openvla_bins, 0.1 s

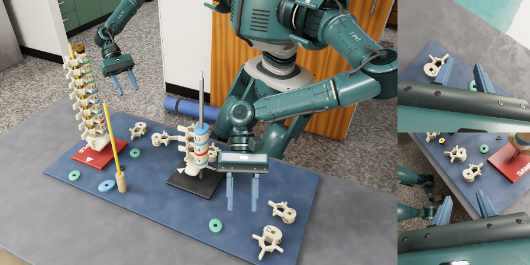R -251 -154 1147, 42 91 -3, -81 36 -47, 48. L 98 165 724, -4 99 -14, -100 -3 5, 42. Base. Camera 701, 0 -79 -61

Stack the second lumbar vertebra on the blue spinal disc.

128 128 128 128 128 128 112 132 131 129 128 117 118 98 128 128 128
